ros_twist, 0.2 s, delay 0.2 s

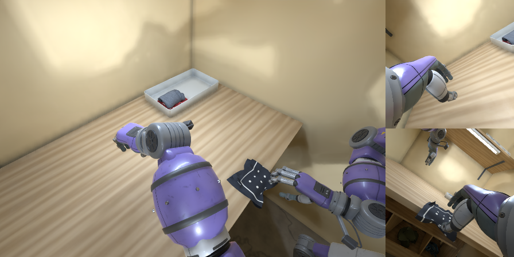R 336 -36 50, 64 -1 -77, 77 -2 64, 50, tips 15 15 125, 21 79 125, 4 79 125, -12 80 121. L 727 194 175, 26 1 -97, -96 -5 -26, 35, tips 15 -22 124, 21 -72 125, 4 -72 125, -12 -72 121. Base. Camera 406 345 596, 42 -55 -72, -79 -62 2

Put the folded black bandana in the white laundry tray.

right_twist: {linear: {x: 0.025, y: -0.004, z: -0.119}, angular: {x: 0.00, y: 0.00, z: 0.00}}
right_gripper: {position: 0.059}
right_thumb: {thumb_x: 0.000, thumb_y: 0.000, thumb_z: 0.000}
right_index: {index_x: 0.000, index_y: 0.000, index_z: 0.000}
right_middle: {middle_x: 0.000, middle_y: 0.000, middle_z: 0.000}
right_ring: {ring_x: 0.000, ring_y: 0.000, ring_z: 0.000}
left_twist: {linear: {x: 0.000, y: 0.000, z: 0.000}, angular: {x: 0.00, y: 0.00, z: 0.00}}
left_gripper: {position: 0.035}
left_thumb: {thumb_x: 0.000, thumb_y: 0.000, thumb_z: 0.000}
left_index: {index_x: 0.000, index_y: 0.000, index_z: 0.000}
left_middle: {middle_x: 0.000, middle_y: 0.000, middle_z: 0.000}
left_ring: {ring_x: 0.000, ring_y: 0.000, ring_z: 0.000}
cmd_vel: {linear: {x: 0.000, y: 0.000}, angular: {z: 0.00}}
